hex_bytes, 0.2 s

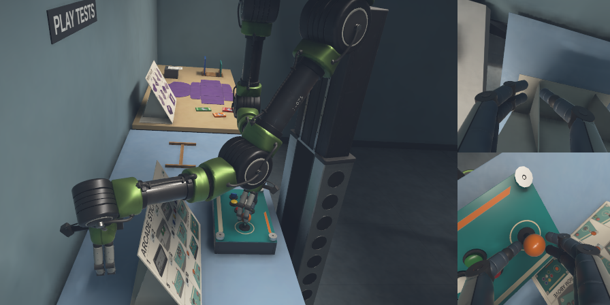R 119 714 934, -16 93 -35, -39 -38 -84, 37, tips 0 -27 145, 12 27 147, -12 26 147. L -232 629 607, 0 100 0, -23 0 97, 18, tips 0 18 145, 12 -17 146, -12 -17 146. Base. Camera 820, 4 46 89, 100 -8 0

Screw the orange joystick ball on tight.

7EA8048037F8A0F2CAB5D800800800800800800800800800800800800800800800DB3800800800800800800800800800800800800
